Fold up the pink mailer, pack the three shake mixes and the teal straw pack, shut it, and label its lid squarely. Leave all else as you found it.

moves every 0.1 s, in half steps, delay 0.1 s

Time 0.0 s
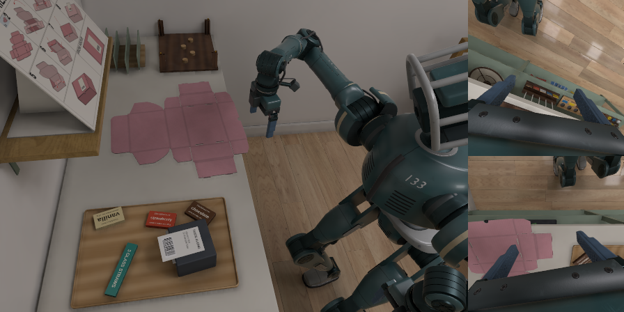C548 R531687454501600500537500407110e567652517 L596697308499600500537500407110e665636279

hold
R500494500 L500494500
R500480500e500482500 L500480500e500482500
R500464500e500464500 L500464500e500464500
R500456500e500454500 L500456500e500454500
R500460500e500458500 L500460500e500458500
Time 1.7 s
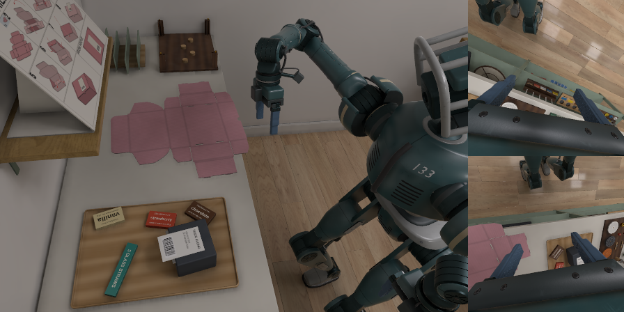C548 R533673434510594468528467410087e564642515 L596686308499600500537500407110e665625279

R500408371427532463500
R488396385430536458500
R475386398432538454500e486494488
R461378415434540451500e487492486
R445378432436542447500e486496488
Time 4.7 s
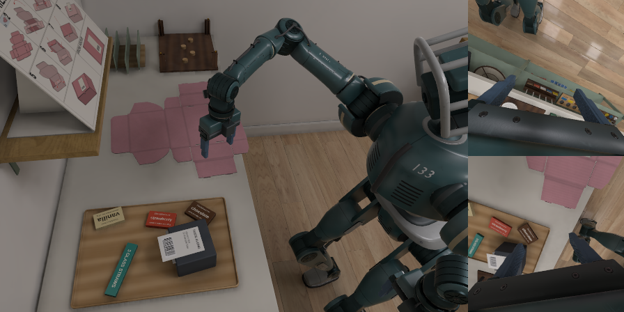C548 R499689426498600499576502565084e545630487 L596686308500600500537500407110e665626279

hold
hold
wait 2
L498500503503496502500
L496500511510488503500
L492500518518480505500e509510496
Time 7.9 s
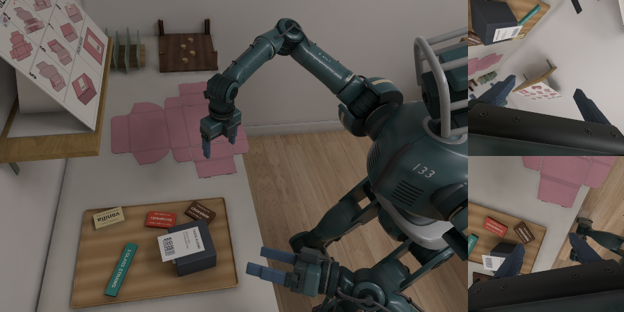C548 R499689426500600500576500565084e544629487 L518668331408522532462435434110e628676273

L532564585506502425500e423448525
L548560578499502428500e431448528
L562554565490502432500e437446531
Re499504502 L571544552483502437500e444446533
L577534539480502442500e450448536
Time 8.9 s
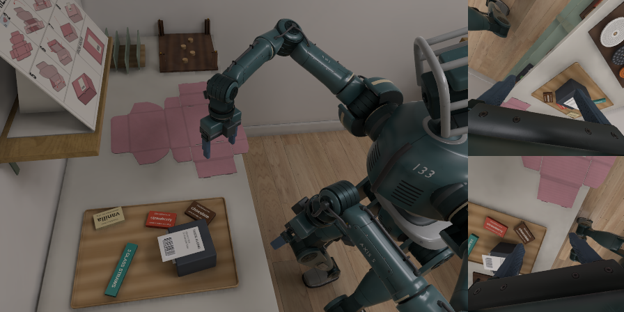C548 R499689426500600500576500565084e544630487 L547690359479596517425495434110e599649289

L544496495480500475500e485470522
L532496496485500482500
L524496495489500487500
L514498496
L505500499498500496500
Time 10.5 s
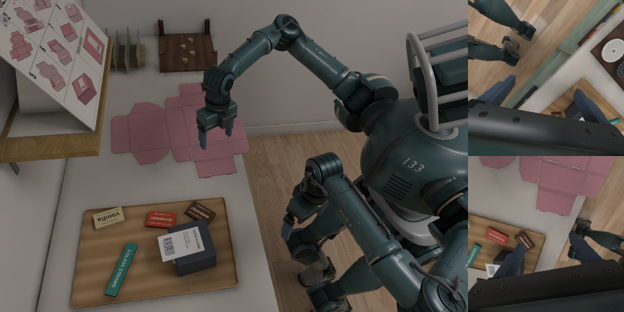C548 R495689439500600500579500562084e543630499 L551689367500600500421500439110e582642304

B513469469
B514467466
B515465464
B516463463
B516461462
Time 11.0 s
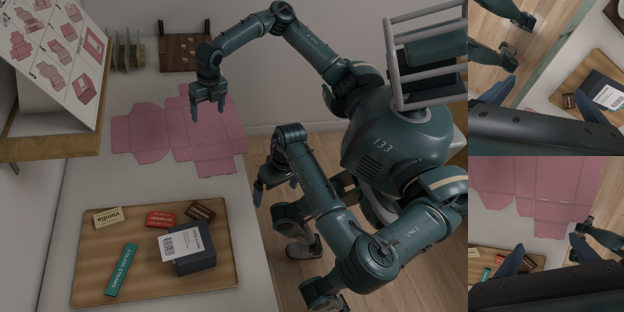C548 R488689466500600500585500553084e542630519 L536689389500600500415500447110e562642321

B516460461
B516460460
B516461460
B516461461
B515463463
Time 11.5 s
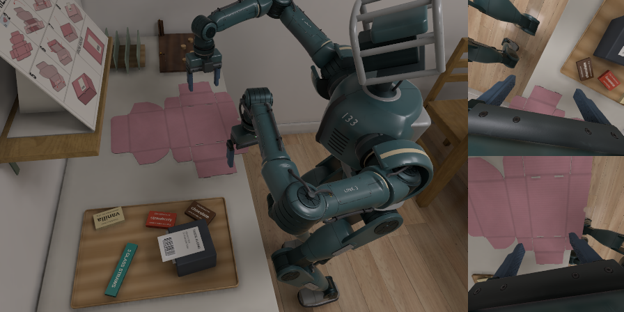C548 R484689503500600500592500540084e545630548 L519689421500600500408500460110e536642349

B514465465
B513468467
B513470470
B512474474
B510478478
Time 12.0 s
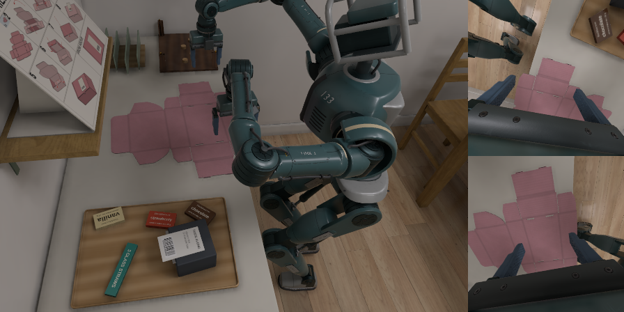C548 R484689537500600500596500528084e550630573 L509689450500600500404500472110e517642377

B508482481
B506486485
B504490490
hold
hold
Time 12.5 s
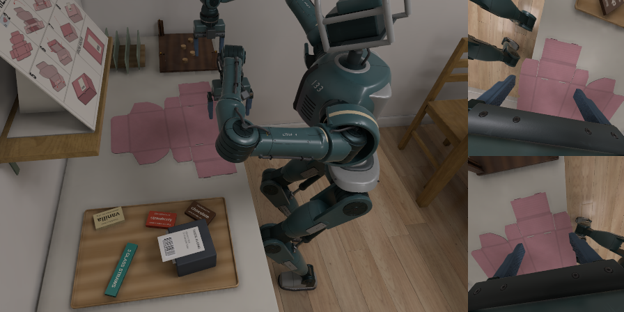C548 R486689554500600500598500522084e555630586 L506689466500600500402500478110e508642393

hold
hold
hold
hold
hold
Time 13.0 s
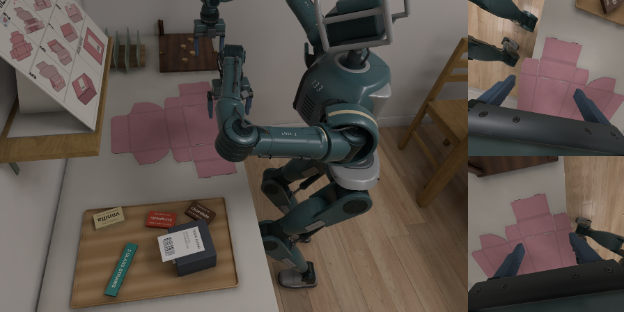C548 R486689554500600500598500522084e554630586 L506689466500600500402500478110e508642392

R497534498 L501534498500500500474
R495568497 L501568498
R495586497 L500584496500498500500
R496580495500498500500e484540507 L500576496
R498550496e490530506 L501548498
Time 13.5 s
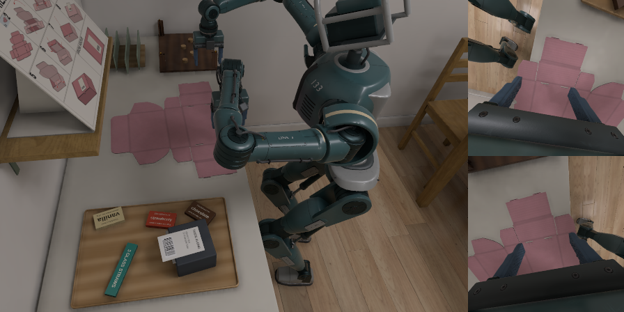C548 R485702553500600500597500522084e552634587 L505702465500600500403500477084e507648391

L500518500
hold
hold
R483538497 L483536497
R467578493 L465574494
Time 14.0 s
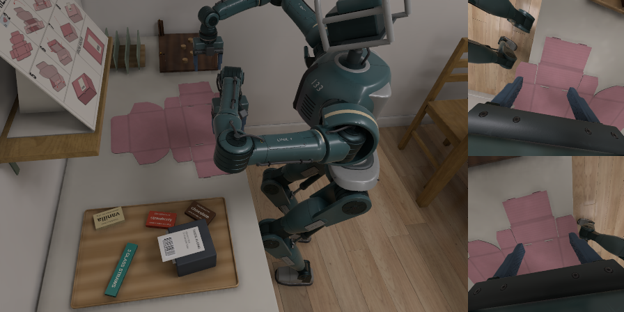C548 R484709552500600500597500523084e550639587 L505709465500600500403500477084e507653391

R459600491 L456594493
R459594491500498500500e454540471 L456590493e498540499
R467586493e462536474 L466582495
R474578492e468532475 L472574496502498501500
R486568497 L485564498
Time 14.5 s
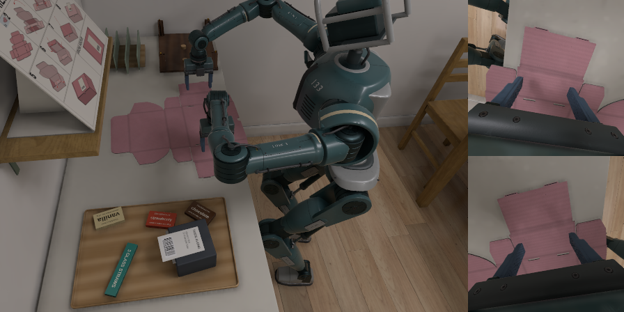C548 R475733550501600500597499524084e538649580 L494731463500600500403500476084e506664391

R496552500 L492550498500502500500
R508530502501510503500 L481528496499510502500
R517510503499520502500 L463514493499518502500
R529512502498528499500 L440514489499526502500
R534512501498532499500e523508525 L430514490499532502500
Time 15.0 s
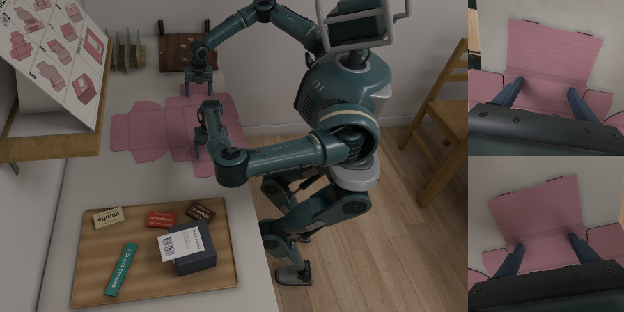C548 R477738551499600500599501513083e539652581 L488737462501600500401501487084e506667392

R538512498498534499500e525510526 L426514492499534502500
R537512496498534499500 L425514494499534502500
R534512492498532499500 L435514497499532502500
R530512492500528500500 L445514499499526502500
L466516499501516503500
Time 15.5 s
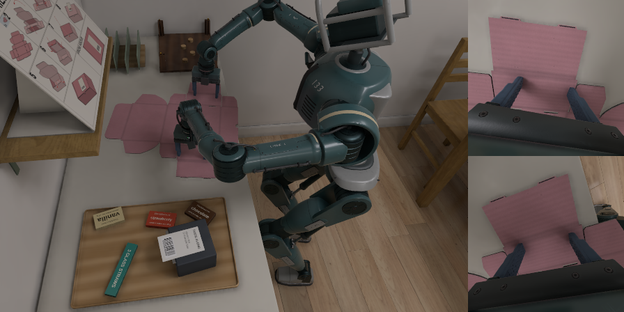C548 R485738550500600500599500486083e543652585 L472736461501600500401501515084e505668397

hold
L494516499499502502500
R503512499498502499500
hold
hold
